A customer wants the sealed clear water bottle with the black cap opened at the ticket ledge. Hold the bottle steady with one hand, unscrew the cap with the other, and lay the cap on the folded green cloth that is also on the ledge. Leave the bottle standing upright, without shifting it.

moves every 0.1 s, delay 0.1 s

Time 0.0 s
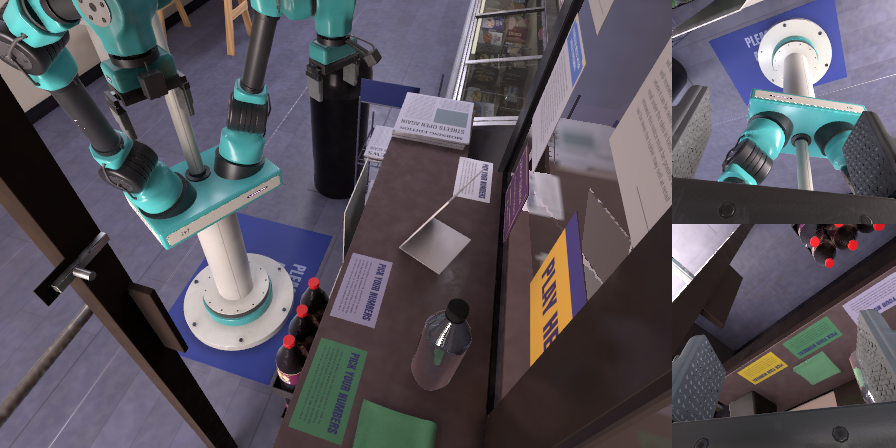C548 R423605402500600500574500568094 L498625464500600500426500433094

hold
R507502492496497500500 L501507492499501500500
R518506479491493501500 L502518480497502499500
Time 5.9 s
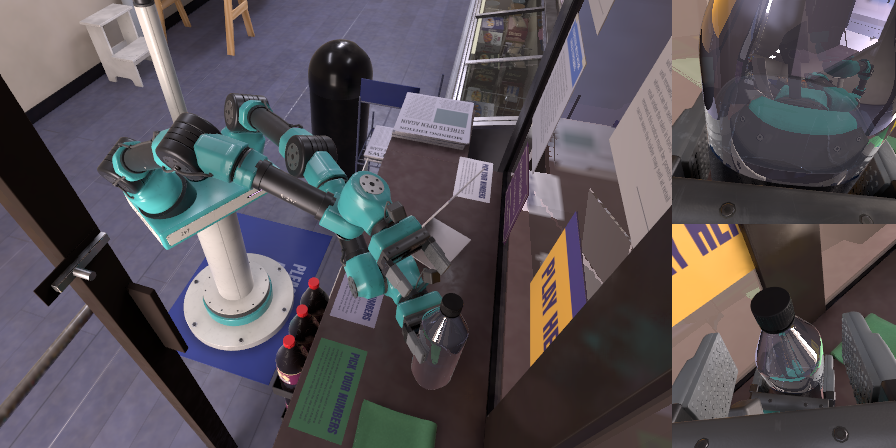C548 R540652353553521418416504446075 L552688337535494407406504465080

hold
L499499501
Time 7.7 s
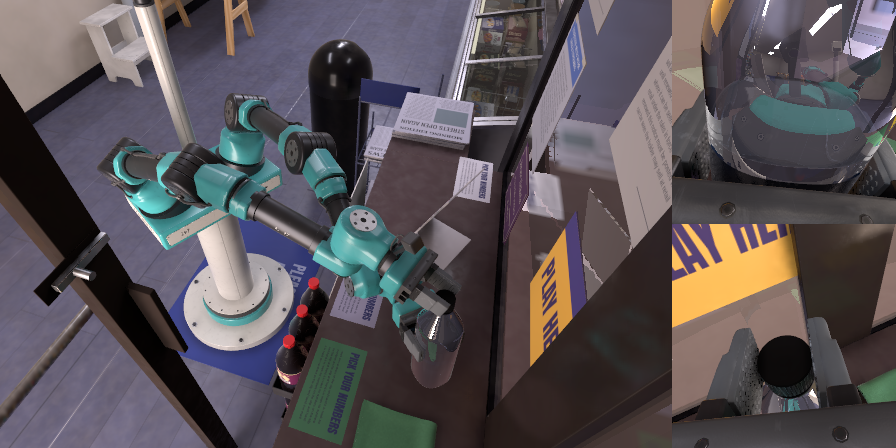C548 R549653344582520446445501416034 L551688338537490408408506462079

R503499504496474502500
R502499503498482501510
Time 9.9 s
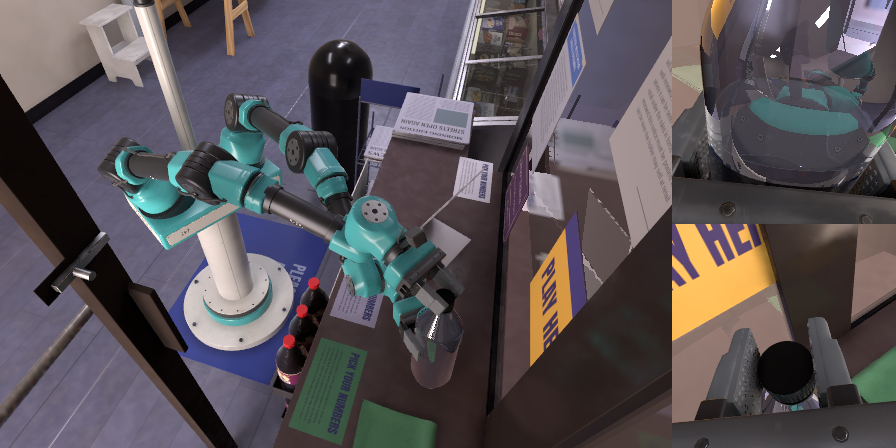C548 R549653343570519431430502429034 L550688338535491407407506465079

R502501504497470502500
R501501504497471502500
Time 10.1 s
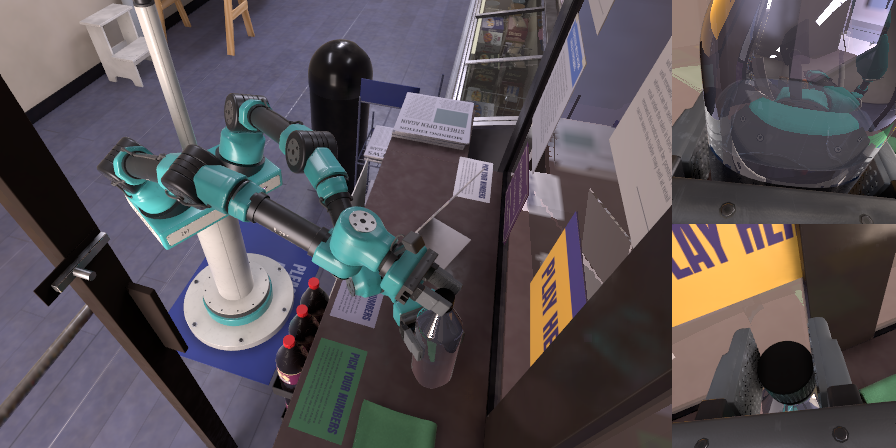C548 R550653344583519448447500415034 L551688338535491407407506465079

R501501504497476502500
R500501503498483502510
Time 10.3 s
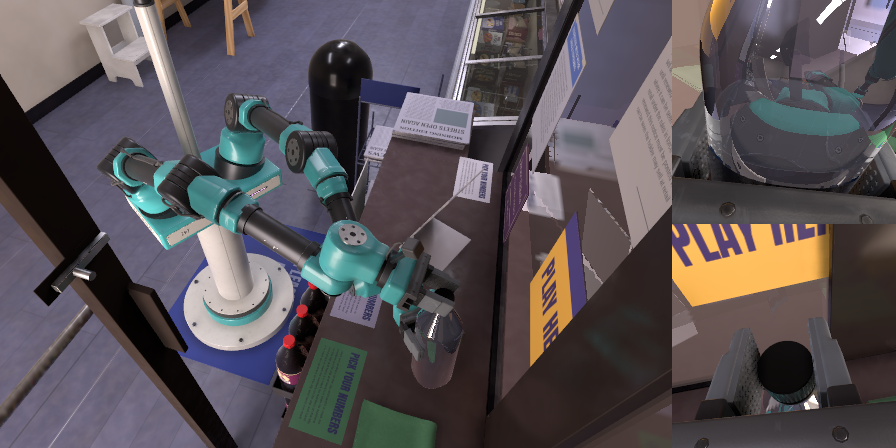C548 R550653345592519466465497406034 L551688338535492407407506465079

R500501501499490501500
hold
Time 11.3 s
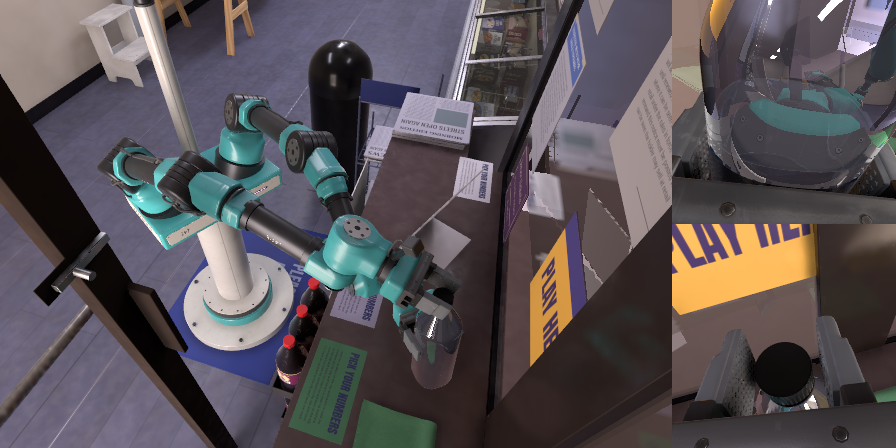C548 R550653344584519449448500415044 L550688338535491407407506465079

R498500498503531499500
R497501498503530499460
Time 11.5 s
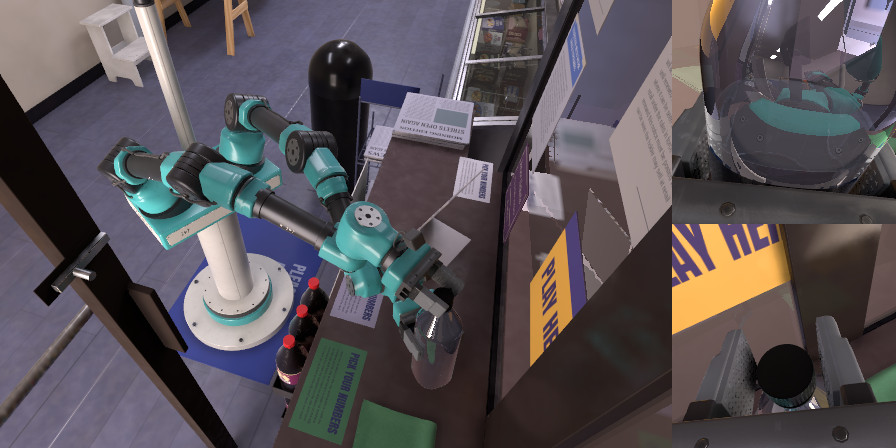C548 R549652343571519432430502428044 L550688338535491407407506465079

R498502500502519499460
R499501500500508500460
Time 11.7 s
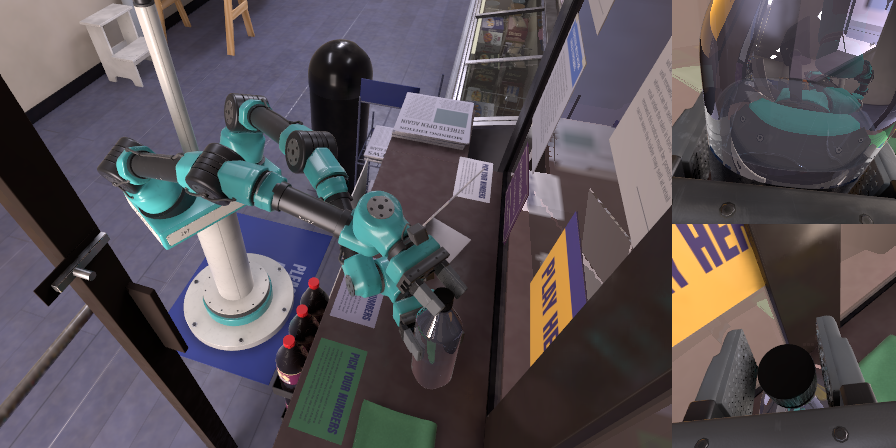C548 R549653343557520420418504443039 L550688338535491407407506465079

R500500500500502500465
R500500501500498500500
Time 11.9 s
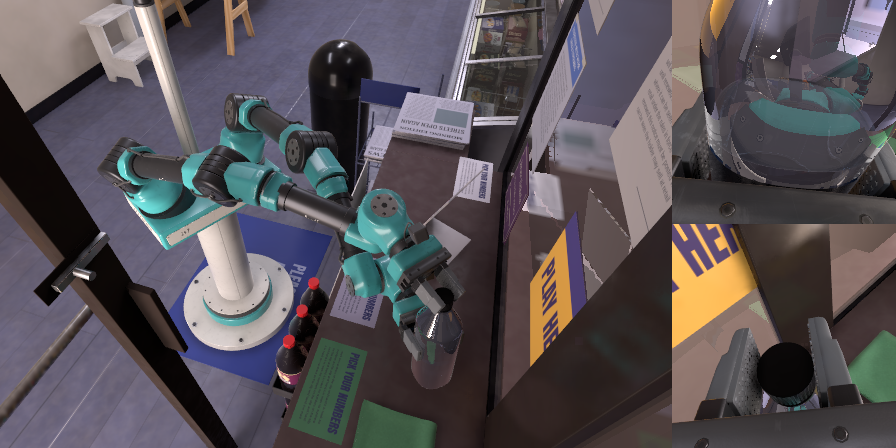C548 R548653343554520418416504446034 L550688338535491407407506465079

R501499501498489501500
R502500502498478501500
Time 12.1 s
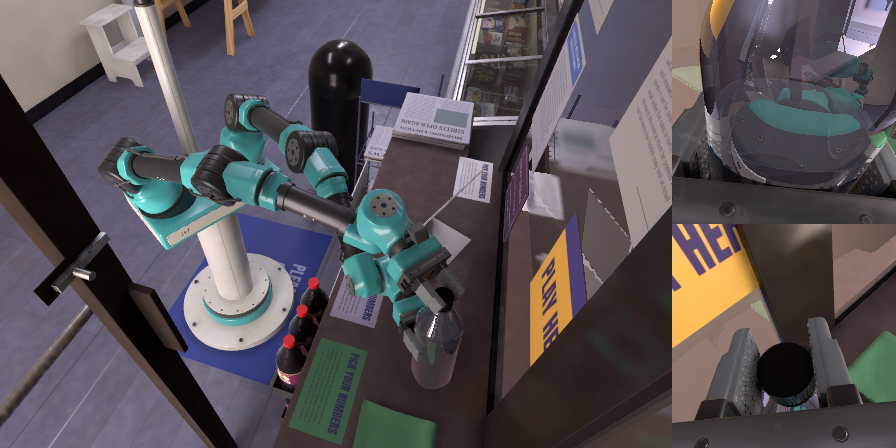C548 R548653343557520420418504443034 L550688338535491407407506465079

R502500503498472502500
R502500503497470502500
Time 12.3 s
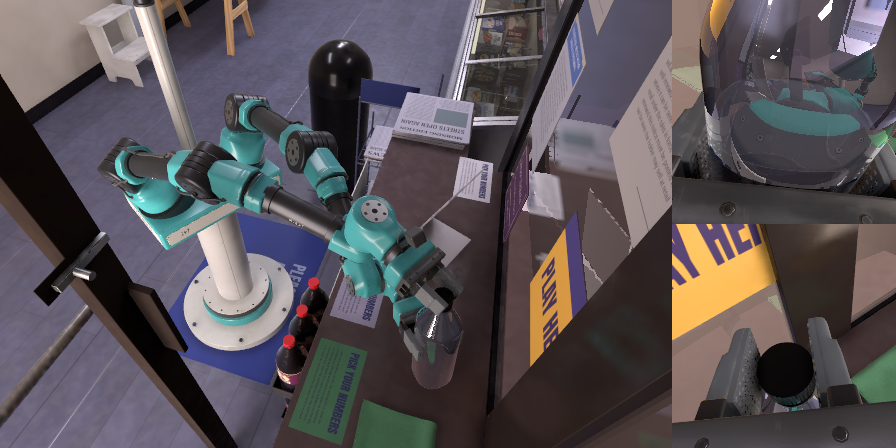C548 R549653343570519432430502429034 L550688338535491407407507465079

R502500504497470502500
R501500503497471502500
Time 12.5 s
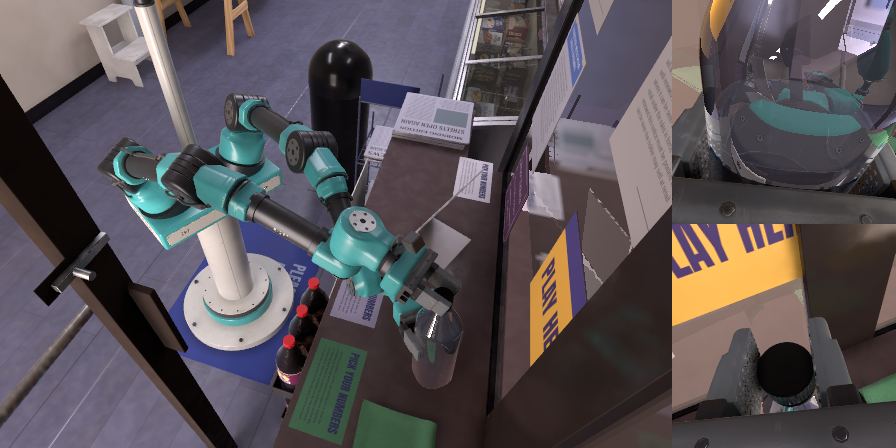C548 R549653344583519448447500415034 L550688338535491407407507465079

R501500503497476501500
R501501502498483501510
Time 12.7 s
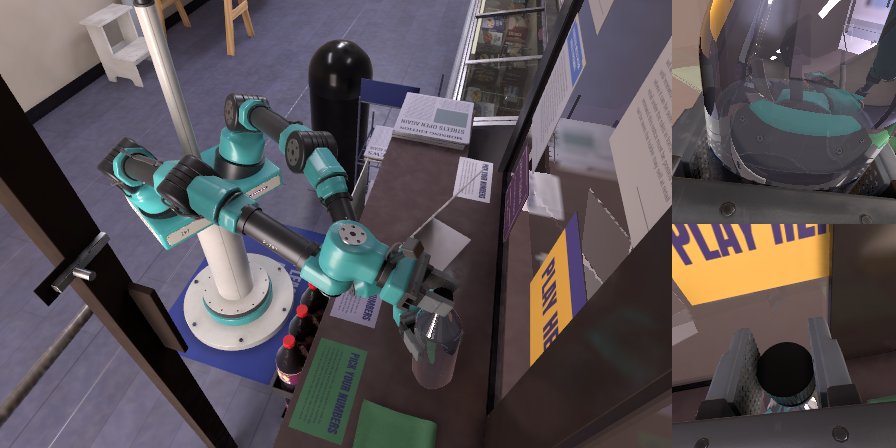C548 R550653345592519466466497406034 L550688338535492407407507465079

R501501502499491501500
hold
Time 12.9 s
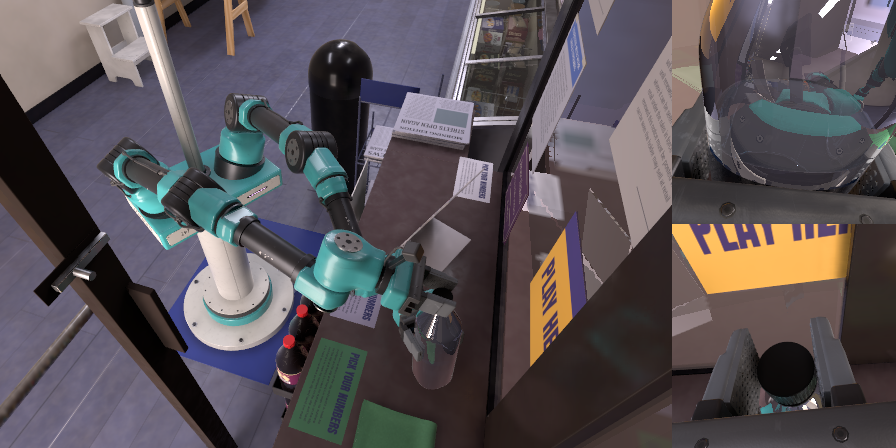C548 R550653345595520475475496403042 L550688338535492407407507465079

R500499500500499500500
R500500499500500500500
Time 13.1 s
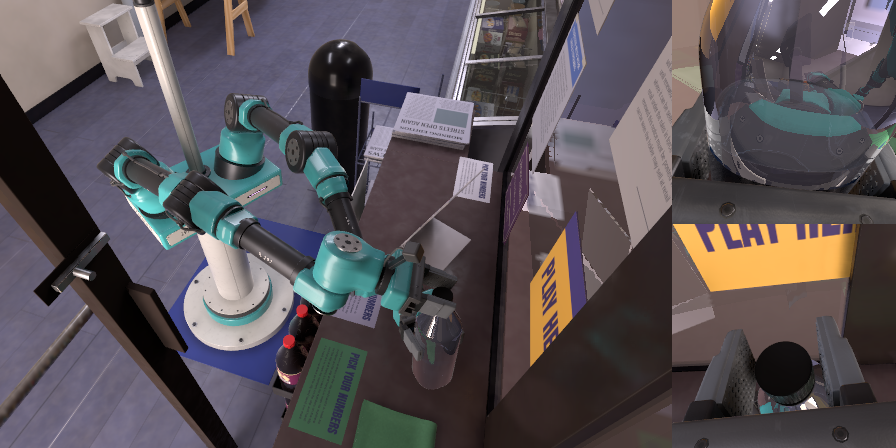C548 R550653345595520476476496403044 L550688338535491407407507465079

R500499498500507499500
R500498499501514498500
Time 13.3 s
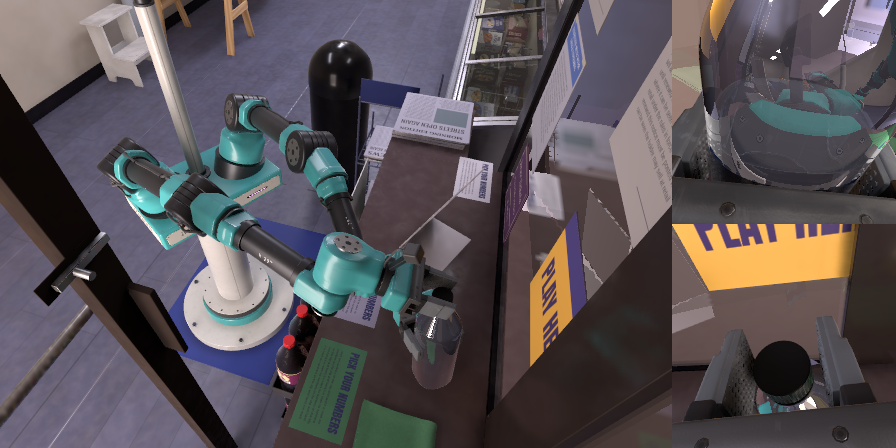C548 R550653345594520472473496404044 L550688338535491407407507465079

R500500499502518499500
R499502498502522499500
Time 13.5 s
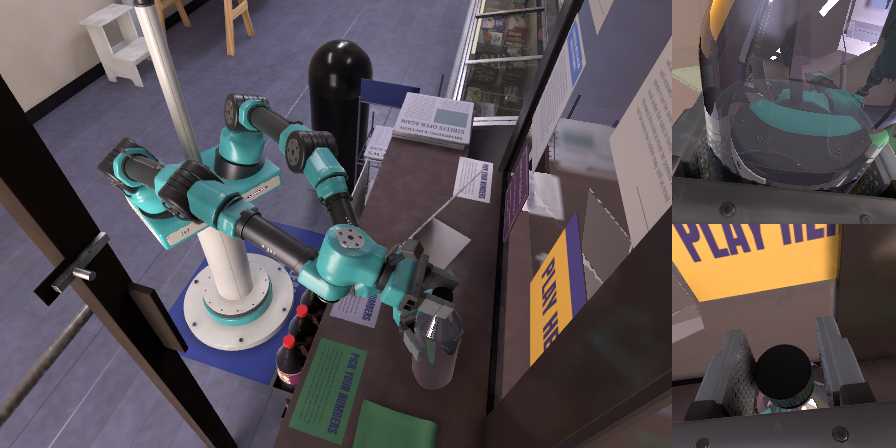C548 R550653344590519461461498408044 L550688338535491407407506465079

R498500497502527499500
R498499498502529498500
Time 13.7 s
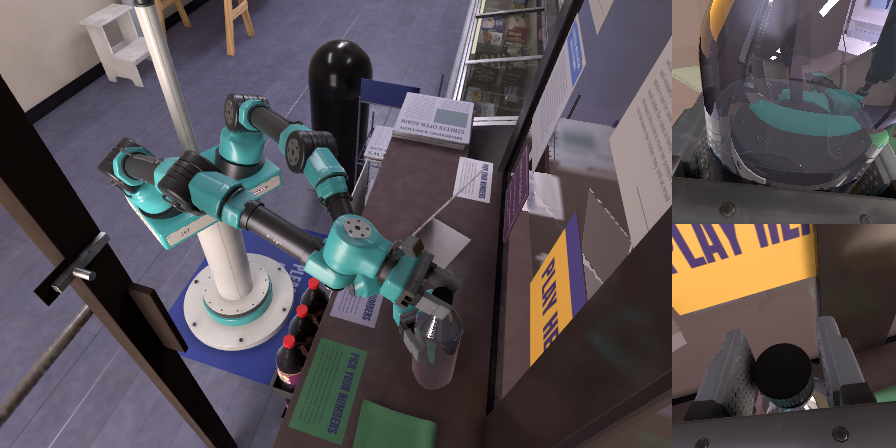C548 R550653344584519449448499415044 L550688338535491407407507465079

R498500498502531498500
R497501497502530499460
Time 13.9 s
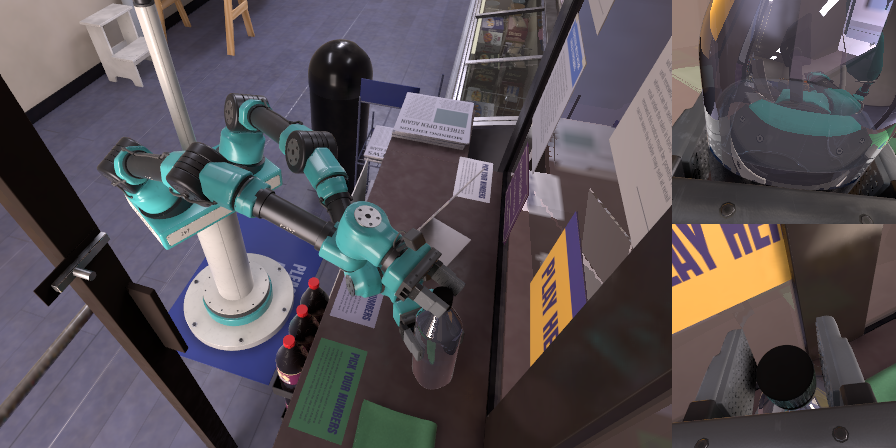C548 R549652343571519432431502428044 L550688338535491407407506465079

R498502501502519500460
R499501501501508500460
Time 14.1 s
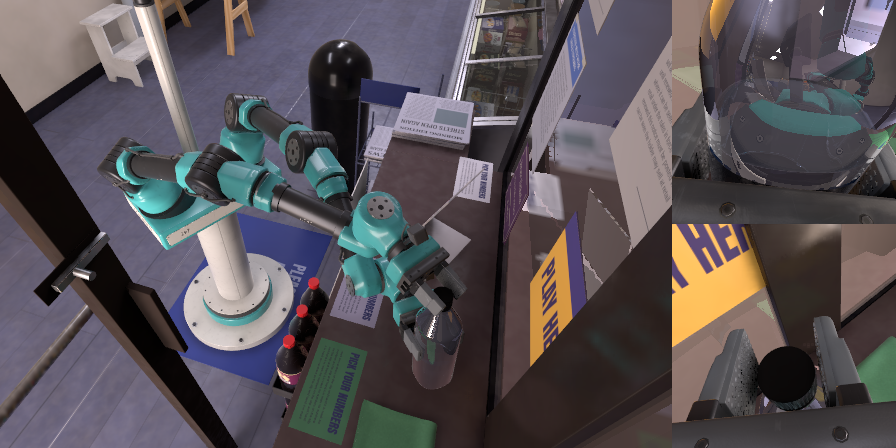C548 R549653343557520420418504443036 L551688338535491407407506465079

hold
R500500501500499500500
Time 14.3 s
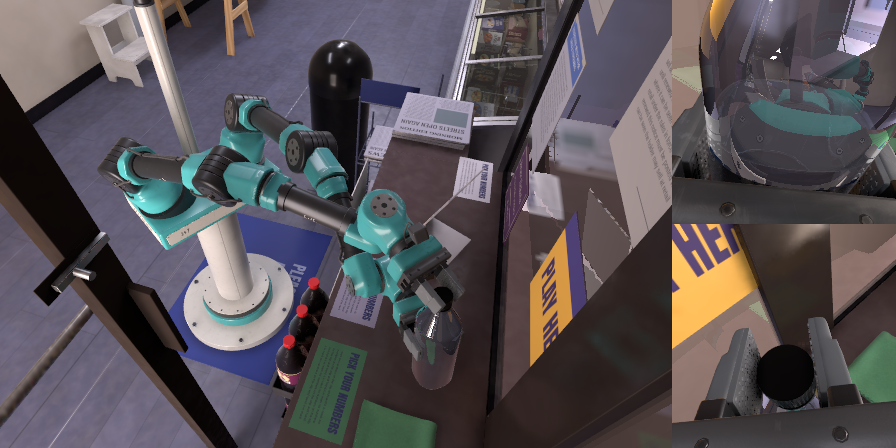C548 R548653343554520418416504445034 L550688338535491407407506465079

R501500501499489501500
R502500502498478501500
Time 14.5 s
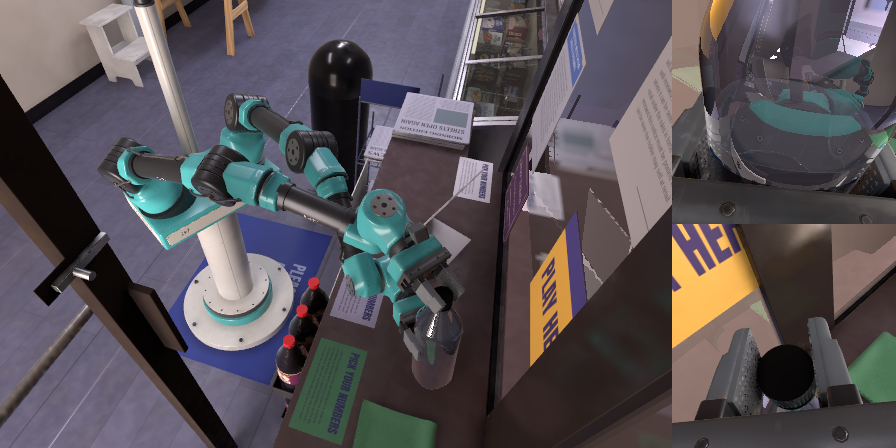C548 R549653343556520420418504443034 L550688338535491407407506465079

R502500503498472501500
R502500504497470502500
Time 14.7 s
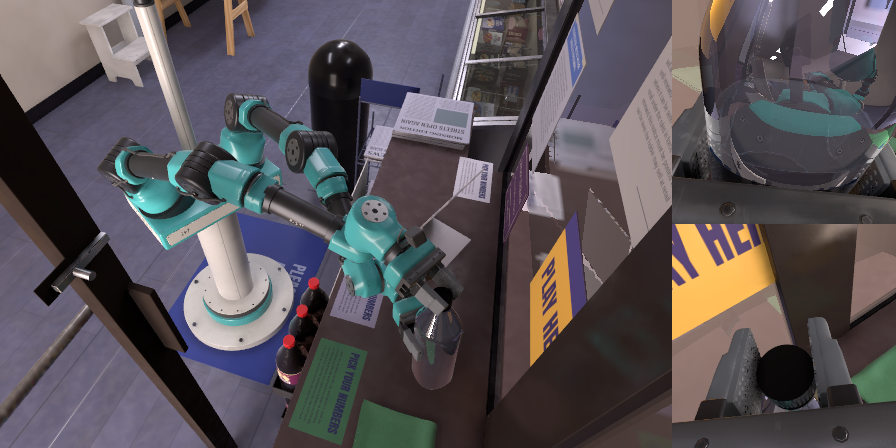C548 R549653343570519431430502429034 L550688338535491407407507465079

R503500504498470502500
R502501503498471502500
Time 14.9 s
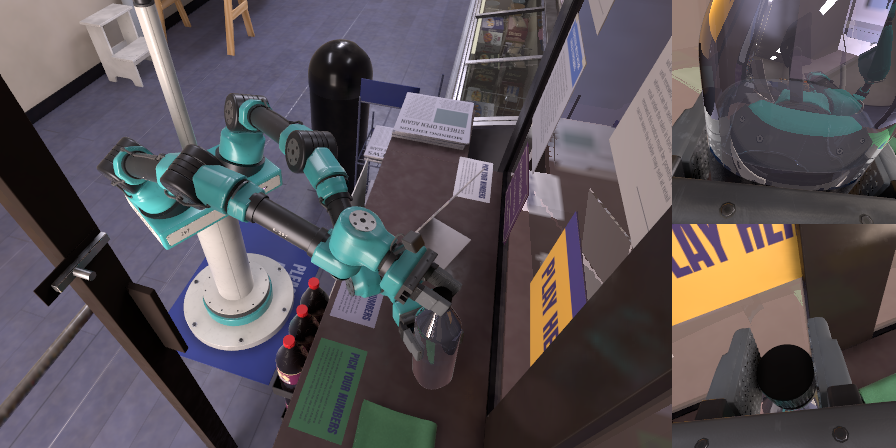C548 R549653344583519448447499415034 L550688338535491407407507465079

R501500503498476501500
R500501502499482501510
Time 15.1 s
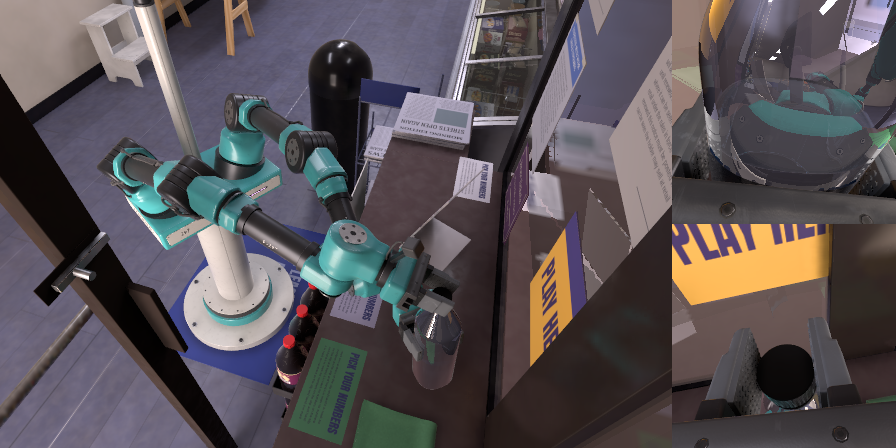C548 R550653345592520465465497406034 L550688338535491407407507465079

hold
R500501500500497500500
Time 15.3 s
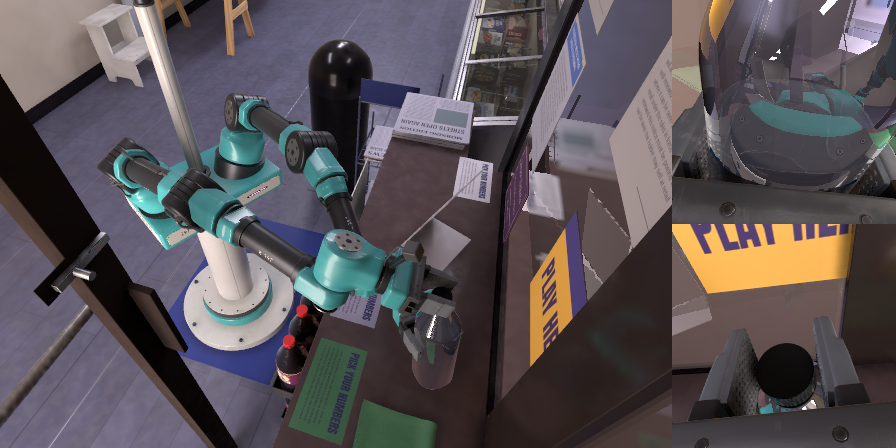C548 R550653345595520475476495403044 L550688338535491407407507465079

hold
hold
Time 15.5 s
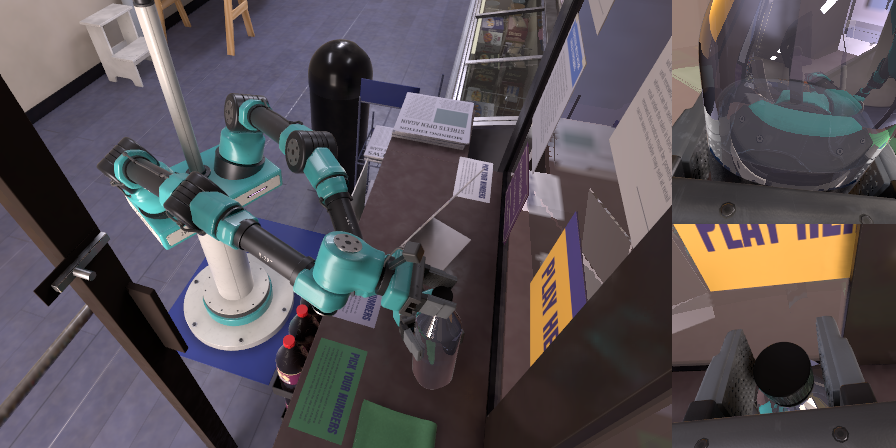C548 R550653345595520476477495403044 L550688338535491407407506465079

hold
R500499499501507499500
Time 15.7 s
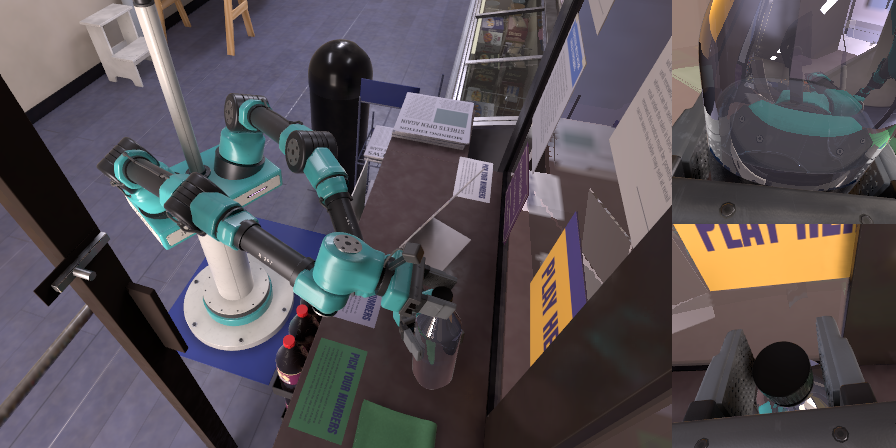C548 R550653345595520476477495403044 L550688338535491407407507465079

R500499498502515499500
R499499499502518499500
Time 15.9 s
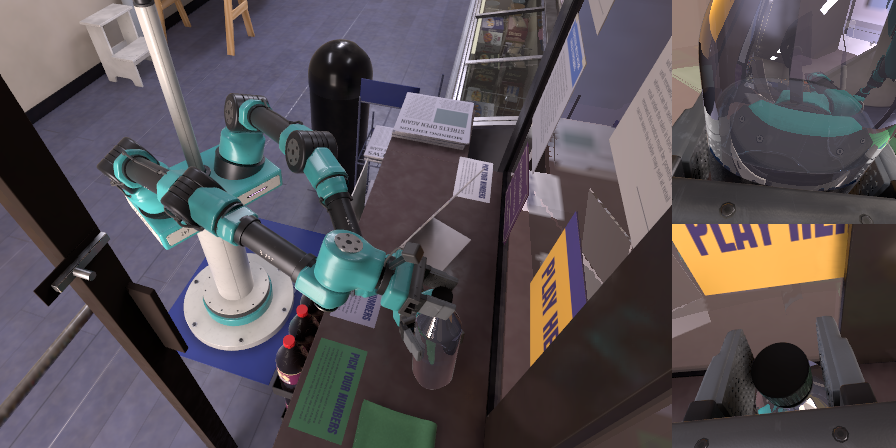C548 R550652345593519470470497405044 L550688338535491407407507465079

R499501498502522499500
R498500497502527498500
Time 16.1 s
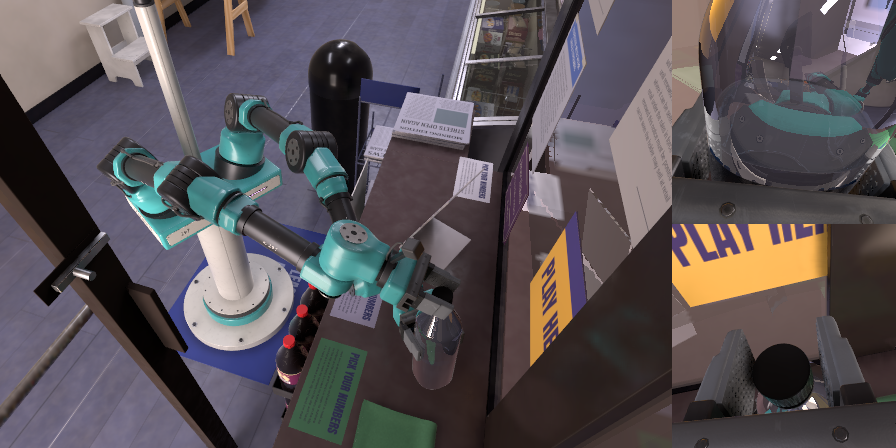C548 R550652344588519457456499410044 L550688338535491407407507465079

R498500498502530499500
R498500498502532499500
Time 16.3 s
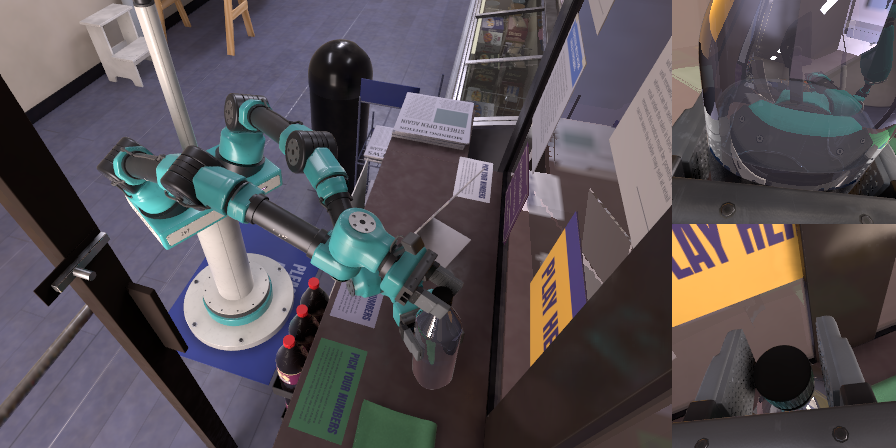C548 R549653343578519440439501421044 L550688338535491407407506465079

R498500499502530499460
R498502500502518499460
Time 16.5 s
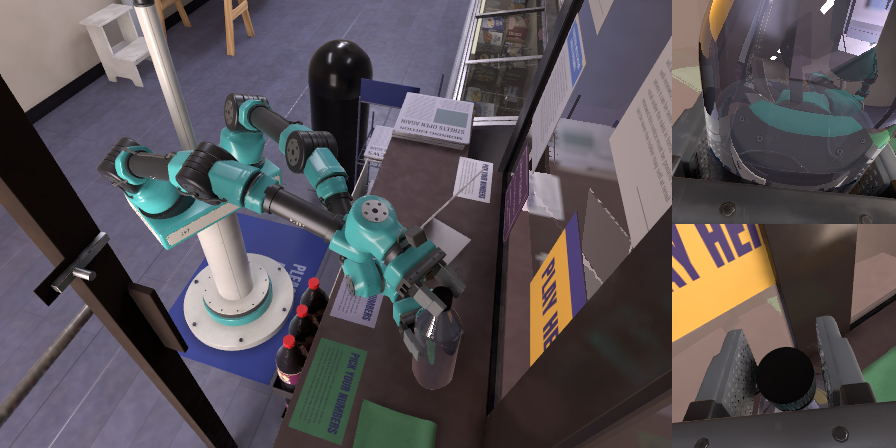C548 R549653343562519424422503437044 L550688338535491407407507465079

R499501501501506500460
R499501499500502500500
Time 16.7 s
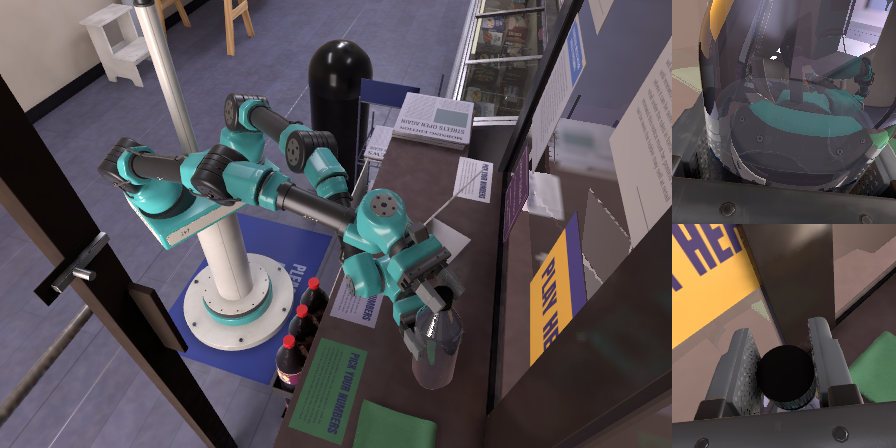C548 R548653343555520419417505445035 L550688338535491407407507465079

R501500501499498500500
R501500501499488501500 L500500499
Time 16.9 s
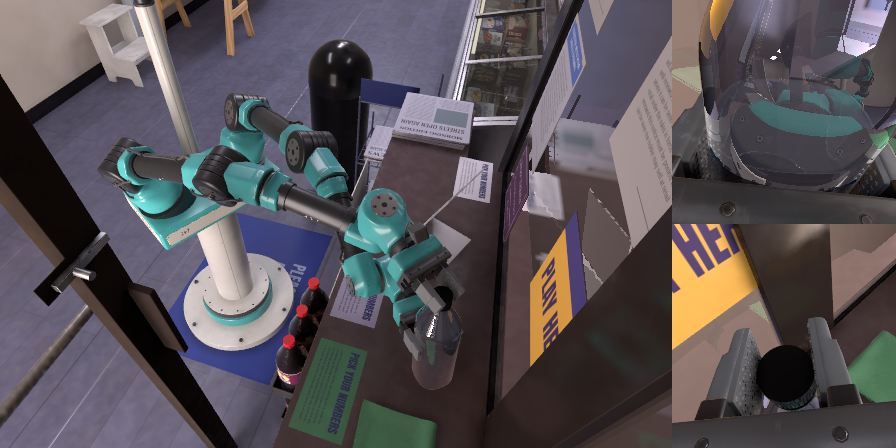C548 R548653343554520419416504445034 L550688338535491407407506465079

R502500502498477502500
R502500503497472502500
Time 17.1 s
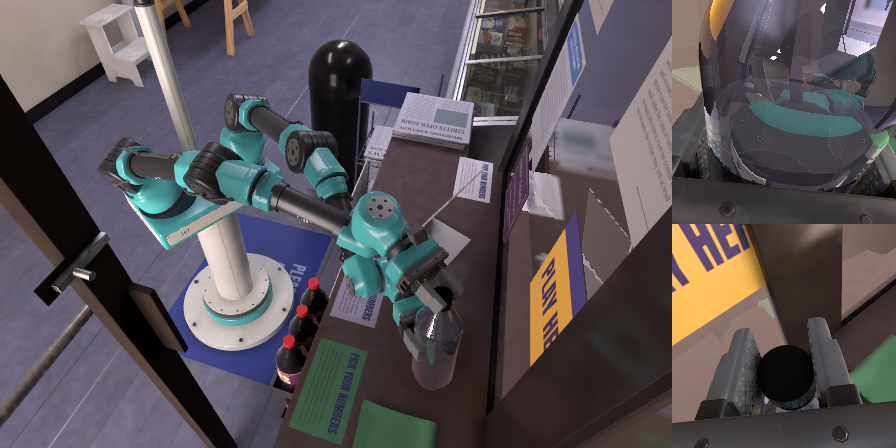C548 R549653343563520425423503436034 L550688338535491407407507465079

R503500504497470502500
R502501504497470502500
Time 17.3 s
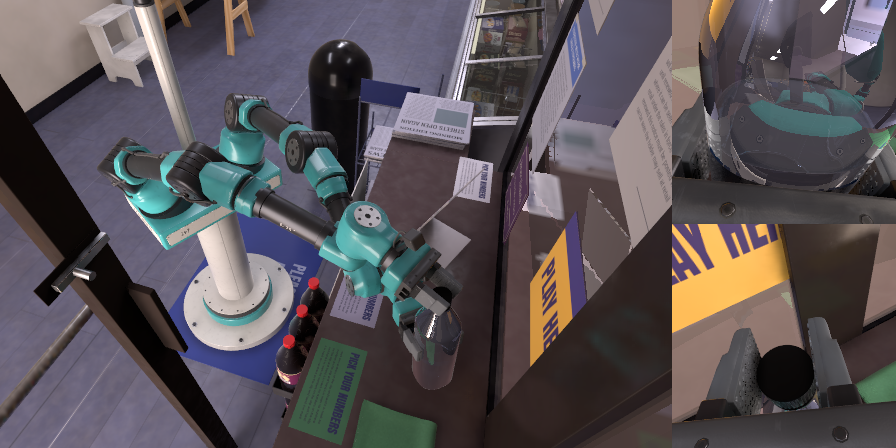C548 R549653344578519440439501421034 L550688338535491407407507465079

R502501503498471502500
R502501503498476501500
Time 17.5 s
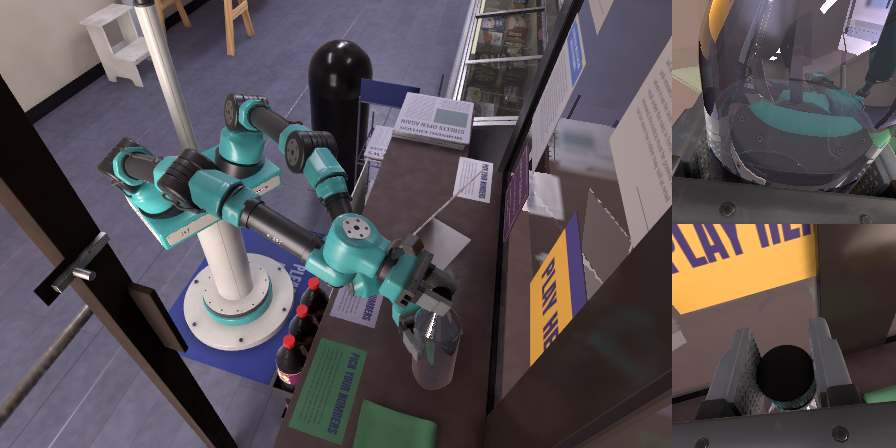C548 R550653344589519458458498409034 L550688338535491407407507465079

R501501502499484501510
R500501502499491500500
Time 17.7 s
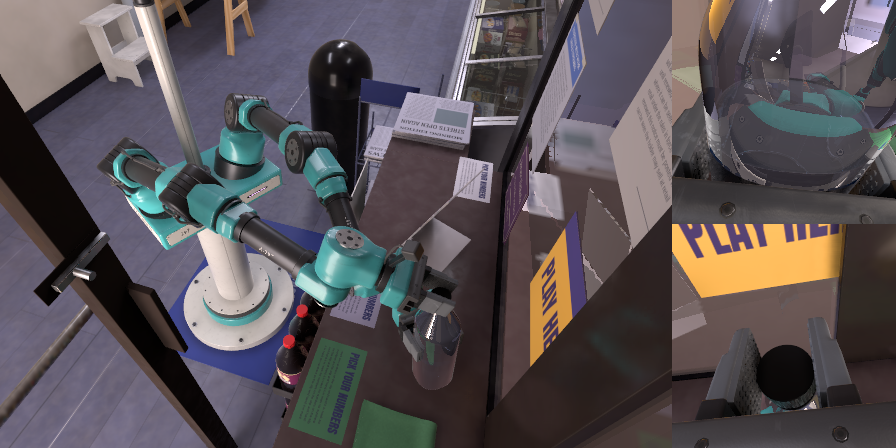C548 R550653345594520474474496403040 L550688338535491407407507465079

R500501499500497500500
hold
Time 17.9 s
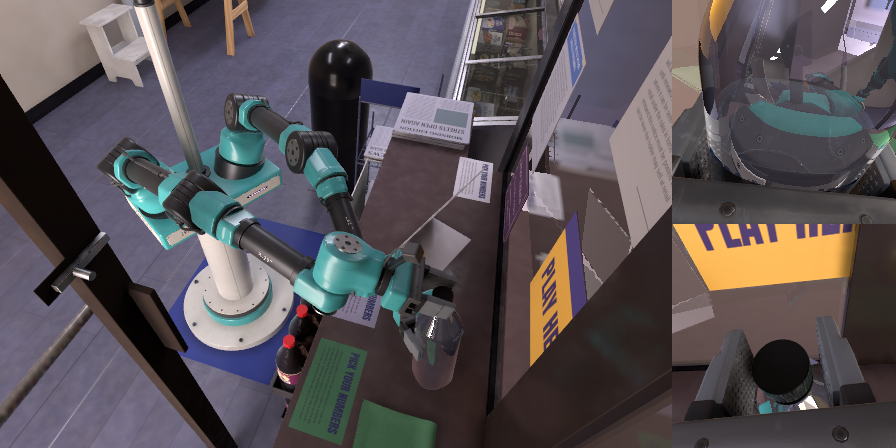C548 R550653345595520477477496403044 L550688338535491407407506465079

R501501499500502500500 L500500500
R500497500500508498500
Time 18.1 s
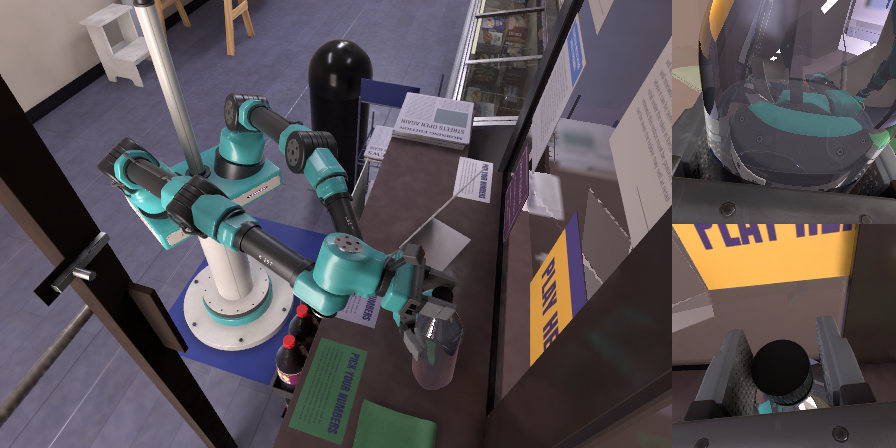C548 R550653345595520476476496403044 L550688338535491407407506465079

R500499499501514498500
R499500498502518500500
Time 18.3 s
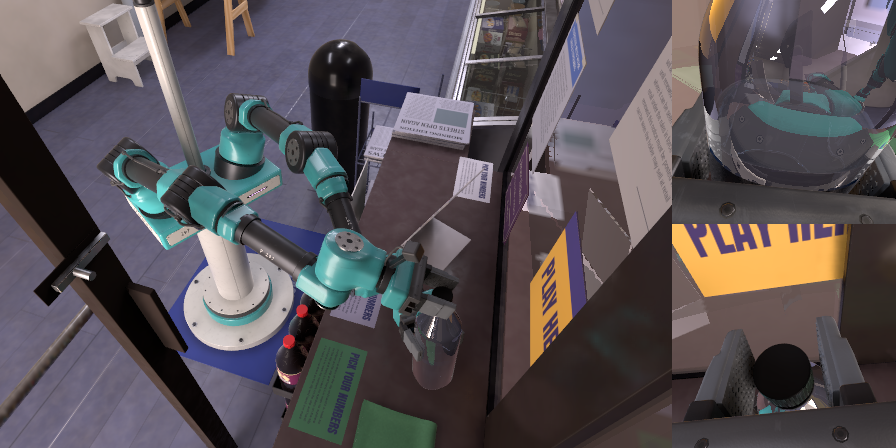C548 R550652345593519469469497405044 L550688338535491407407506465079

R499501497502523499500
R498499497502528498500
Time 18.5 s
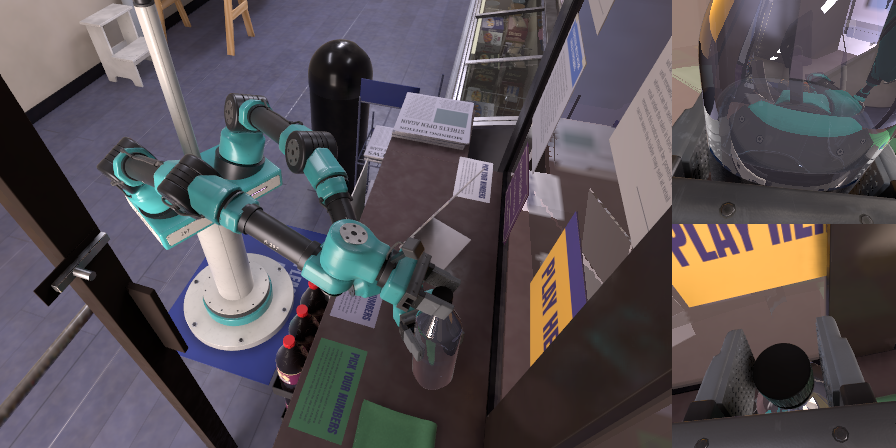C548 R550653344588519456456498410044 L550688338535491407407506465079

R498500498503530498500
R497500497503532499500
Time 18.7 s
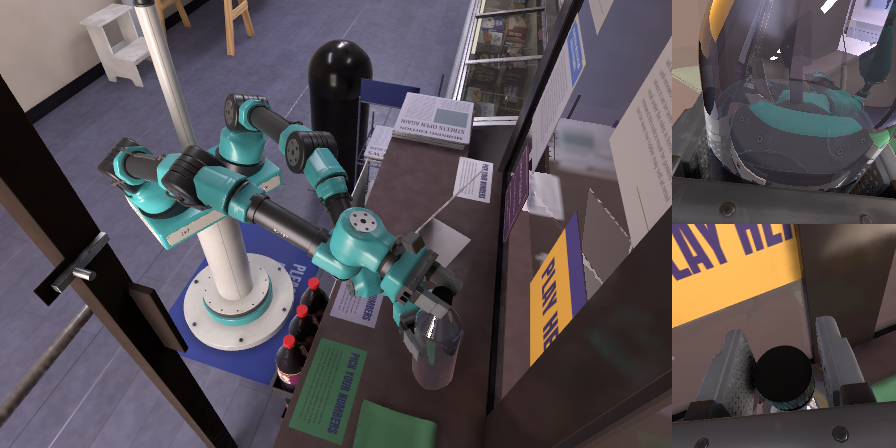C548 R549652343577519439438501422044 L550688338535491407407506465079

R497501498502529499460
R499502501501517500460
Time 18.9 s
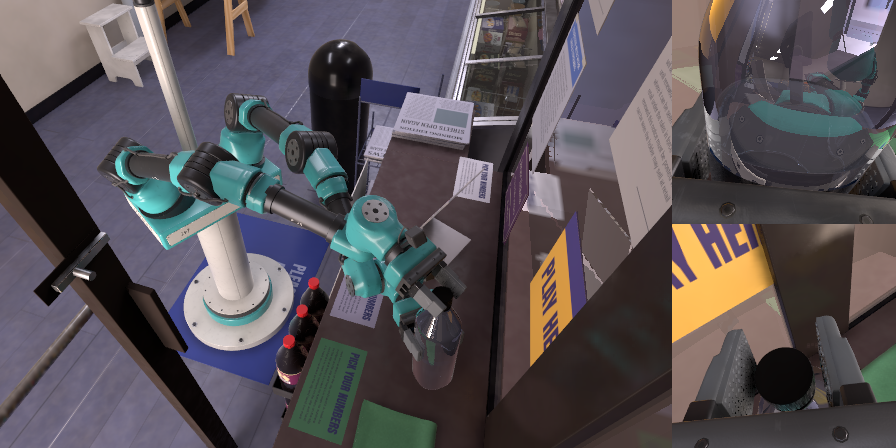C548 R549653343562520424422503438044 L550688338535491407407506465079

R499500501500506500460
R499499500500501500490
